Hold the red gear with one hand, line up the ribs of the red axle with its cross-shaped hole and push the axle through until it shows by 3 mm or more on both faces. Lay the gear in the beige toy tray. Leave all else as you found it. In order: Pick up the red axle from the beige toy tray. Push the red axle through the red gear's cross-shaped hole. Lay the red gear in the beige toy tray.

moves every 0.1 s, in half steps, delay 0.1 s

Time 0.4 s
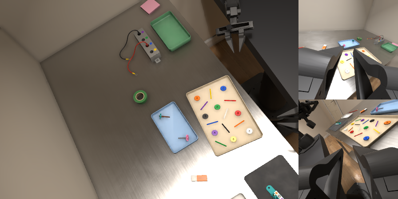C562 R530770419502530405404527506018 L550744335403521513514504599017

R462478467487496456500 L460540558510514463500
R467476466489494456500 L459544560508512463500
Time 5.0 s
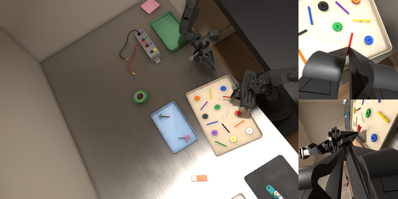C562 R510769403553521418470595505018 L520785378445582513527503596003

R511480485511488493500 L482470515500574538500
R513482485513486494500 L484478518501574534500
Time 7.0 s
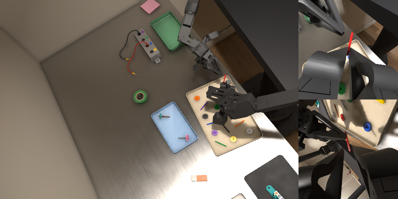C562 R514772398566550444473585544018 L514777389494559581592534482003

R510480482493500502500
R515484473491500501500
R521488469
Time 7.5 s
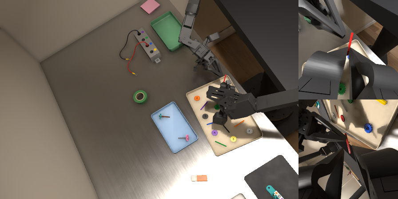C562 R516774396566550443473586544018 L514777389494559581592534482003

R518484478
R512480483
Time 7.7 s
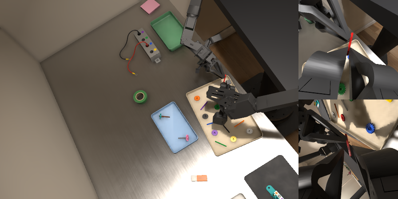C562 R517775395566549443473586543018 L514776389494559581592534482003

hold
hold
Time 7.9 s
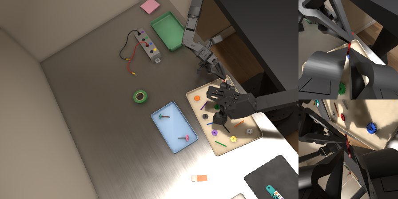C562 R518775395566549443473586543018 L514776389494559581592534482003

hold
R507466492491500501500
R509458492491500503482
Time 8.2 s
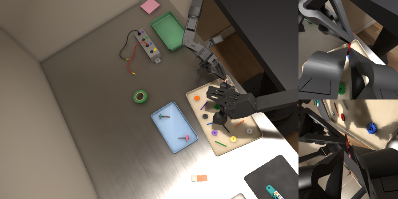C562 R518775394566549443473586543018 L514776389494559581592534482003

R510456495
R510454495
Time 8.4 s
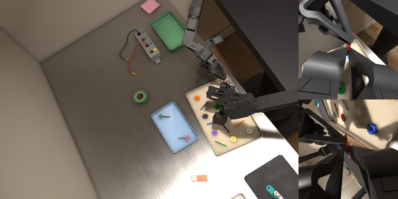C562 R518776394565549443473586543004 L514777389494559581592534482003

hold
hold
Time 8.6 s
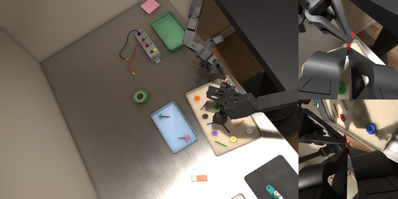C562 R518776395565549443473586543003 L514776389495559581592534481003

hold
hold
L486482498503498505537
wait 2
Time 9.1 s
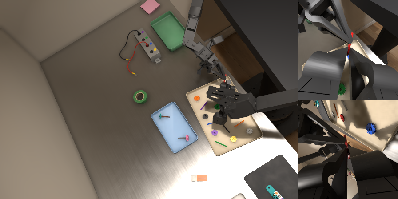C562 R518776395565549443473586543003 L514776389495559581592534481027

hold
L487480494
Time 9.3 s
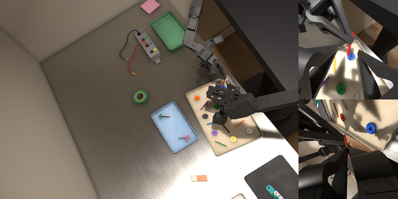C562 R518776395565549443473586543003 L514776389494559581592534482040

L497472478501496504500
L504466455497496501500
L514478431489502494500
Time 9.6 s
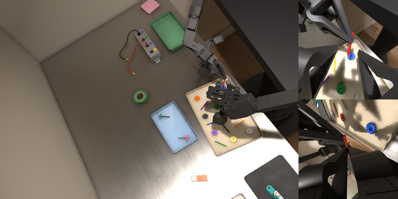C562 R518776395565549443473586543003 L514777388494559581592534482040

L515490415483510488500
L519506409476518484500
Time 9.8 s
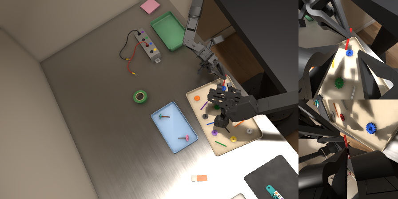C562 R518776395565549443473586543003 L515777383497561579593530481040

L518512411471522484500
L517518415470522484500
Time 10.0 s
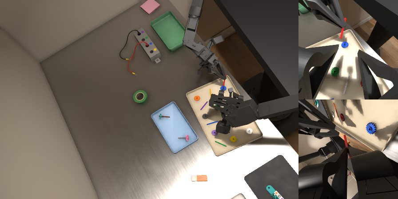C562 R518776395565549443473586543003 L518778376504566575594523474040

L518520420468522481500
L514518425468520481500
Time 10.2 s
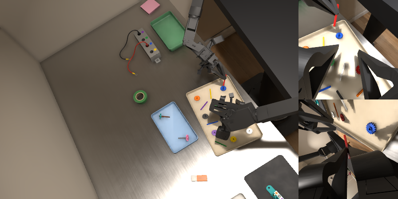C562 R518776395565549443473586543003 L520781370513572568593515466040

L512516432471518484500
L505508451480512491500
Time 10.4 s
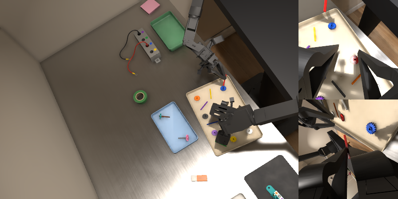C562 R518776395565549443473586543003 L522783364522576561592506460040

L499498472489506496500
hold
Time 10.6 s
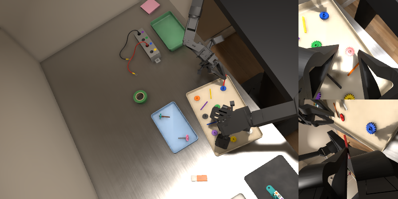C562 R518776395565549443473586543003 L524785360527579556590500457040

L489488494
hold
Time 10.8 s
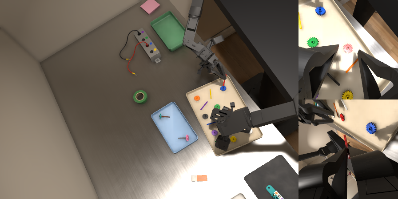C562 R518776395565549443473586543003 L524785360528579555590499456040

hold
L495500509501500504500
L501512521
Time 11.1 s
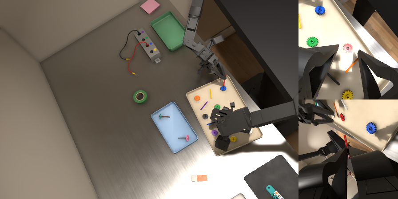C562 R518776395565549443473586543003 L524785360528579554590499456040

L505522525501502504500
L508526526
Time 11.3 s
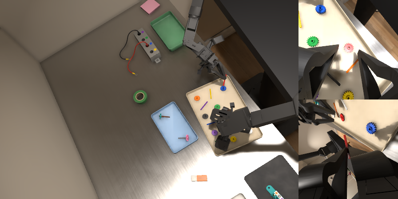C562 R518776395565549443473586543003 L524787361527580554590500457040

L506522521
L503518511
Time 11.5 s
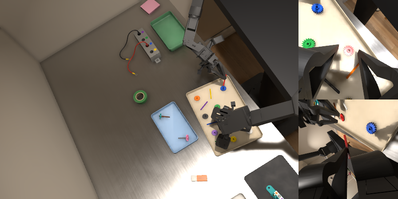C562 R518776395565549443473586543003 L525790362527580554590500456040

L502514507
L500510506
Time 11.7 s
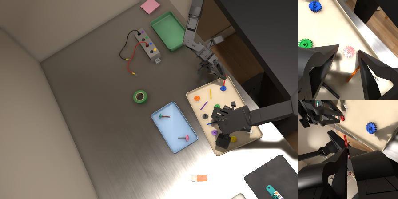C562 R518776395565549443473586543003 L525792363527580554590500456040

hold
hold
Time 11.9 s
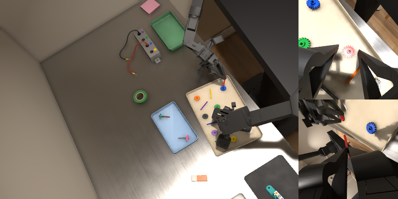C562 R518775395565549443473586543003 L525793363527580554590500456040

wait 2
L494488504501500504500
L492484504500500506460
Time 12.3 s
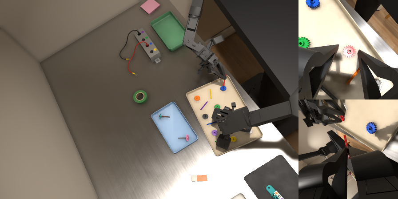C562 R518775395566549443473586543003 L525793363527580554590500456040

hold
L491484503
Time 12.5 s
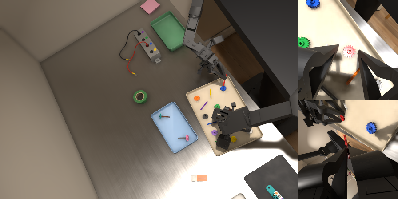C562 R518775395566549443473586543003 L525793363527580554590500456024

hold
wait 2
R509454499487492508500 L485448514501502509500
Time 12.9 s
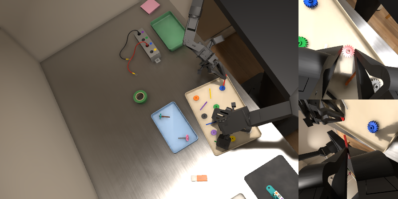C562 R518775395566549443473586543003 L525793363527580554590500456024

R511458504483486513500 L479420525504508514500
R513460506479482518500 L475412538516530528500
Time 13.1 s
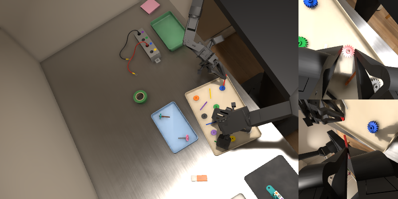C562 R519776395566550443470586541003 L525791363527579554590499456024

R511458506477482520500 L471424550529552545500
R511458506477482520500 L473444552538570557500
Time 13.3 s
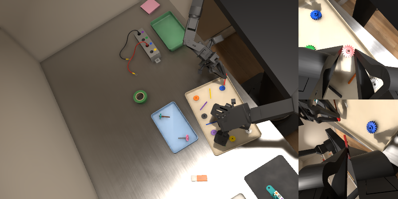C562 R519776396566551445464586536003 L524786366527578556583510445024

R509460505477482520500 L471454551543574562500
R511462506477482518500 L471462550542574564500
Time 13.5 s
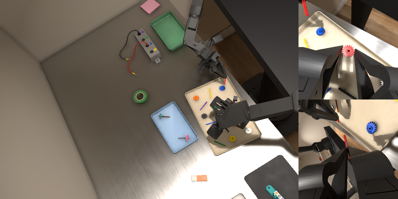C562 R519777397566551445458586530003 L522784370527576559567530432024

R511462506477482518500 L474468548544574565500
R511460504477482518500 L476468547543572567500
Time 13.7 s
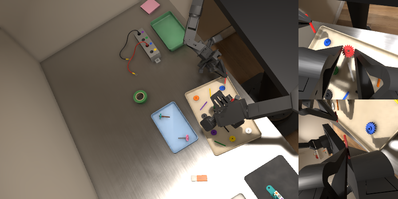C562 R520778398566552446454585525003 L521782373527574562545548424024

R510460503477482518500 L478466548543570569500
R510460503475482519500 L478466548544568571500
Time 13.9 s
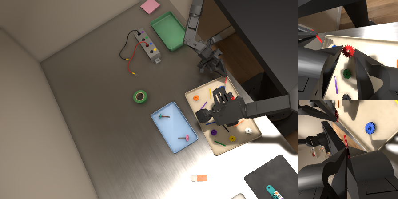C562 R520778399567553447449584519003 L520781376527571565519563424024

R510460503475482519500 L478466548543568573500
R510460503477482518500 L478466548543568573500
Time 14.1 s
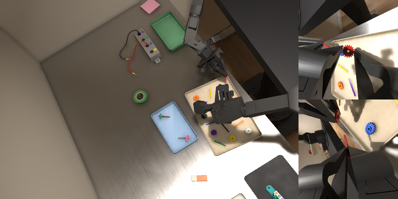C562 R520779400567553448444582513003 L519780379526568569492572431024

R510460501477482518500 L480468548543566573500
R512460502477482518500 L482468549543562573500
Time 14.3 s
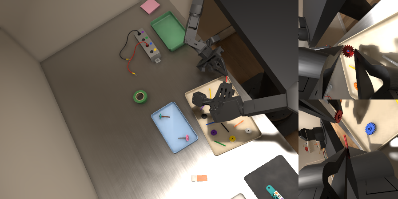C562 R520779400567554449441580507003 L518779382526565571465575444024

R511460504477482518500 L482468549542558572500
R511460504477482518500 L481468544537552567500
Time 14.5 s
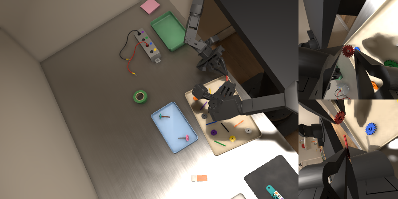C562 R521779401567555450437578501003 L517778385527562574443572461024

R512462502478482516500 L483468539533544559500
R510462501478482516500 L485470533528536549500
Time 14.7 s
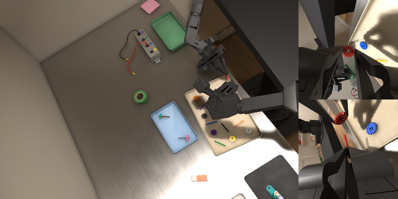C562 R521780402567556451434575495003 L516777388527559576427564476024

R510462501479484514500 L485472527522528541500
R509460499482488511500 L487476521516518528500
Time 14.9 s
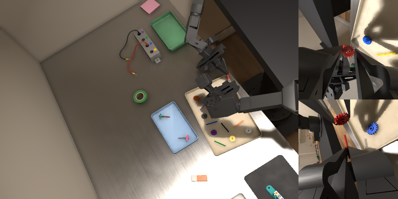C562 R521780403567556452432572490003 L516776390527557577419557486024

hold
hold
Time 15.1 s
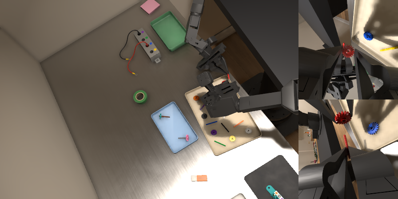C562 R522780403567556452431571487003 L515776390527557578416553490024

hold
R489460490493500502500 L492476506502500507500
R475464488496504499500 L491474503
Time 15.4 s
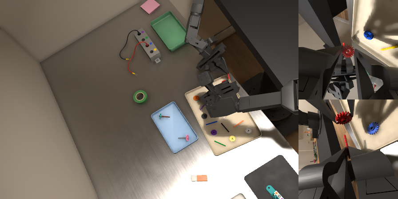C562 R522780403567556452431571486003 L515776391527556578416553491024

R464462486
R458464486496506499500 L491472503
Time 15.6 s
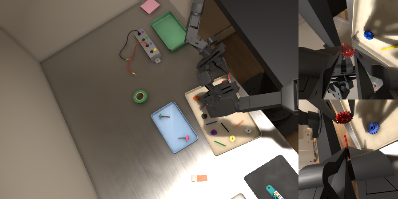C562 R521779403568556452431571487003 L515776391527557578416553491024

R461470489496506499500
R470472488
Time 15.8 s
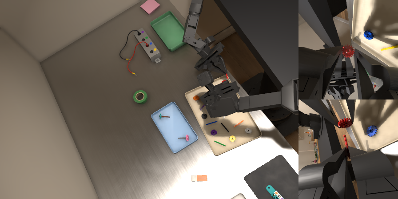C562 R518778403567556451431572488003 L515776391527557578416553491024

R486474485496502499500
R498476480
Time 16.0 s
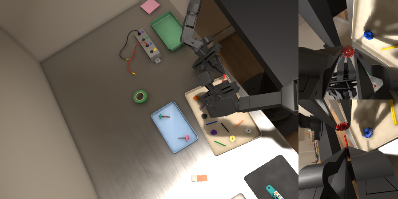C562 R517778402567556451432572488003 L515776391527557578416553491024

R504478480
R506478483
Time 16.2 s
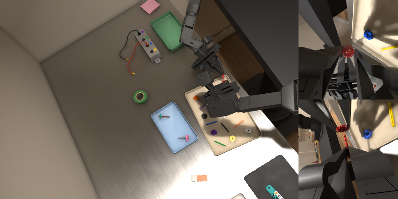C562 R516778402567555451432572489003 L515776391527557578416553491024

hold
R507476485
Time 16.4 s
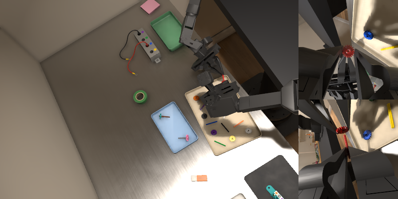C562 R516778401567555451432573489003 L515776391527557578416553491024

hold
hold
